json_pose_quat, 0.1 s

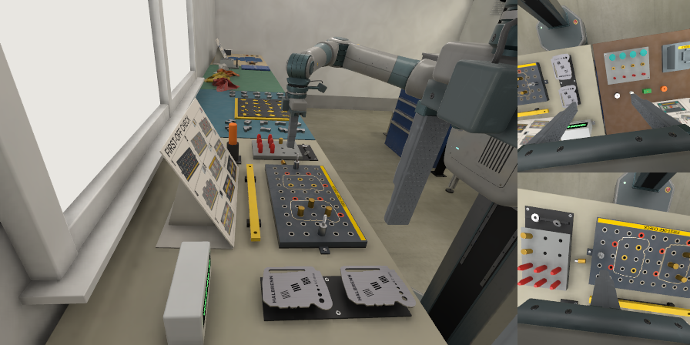R 549 -297 109, 0 -1 -100, 0 100 -1, 0. L 570 430 313, 0 0 -100, 0 100 0, 128. Base. Camera 746 581 485, -9 -87 -49, -100 7 6
{"right": {"position": [0.549, -0.297, 0.109], "rotation": [0.002, -0.001, -1.000, 0.003], "gripper": 0.000}, "left": {"position": [0.570, 0.430, 0.313], "rotation": [0.001, 0.001, -1.000, -0.001], "gripper": 0.128}, "base": [0.000, 0.000, 0.000]}

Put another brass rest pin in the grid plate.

{"right": {"position": [0.550, -0.299, 0.107], "rotation": [-0.005, -0.027, -1.000, 0.009], "gripper": 0.032}}
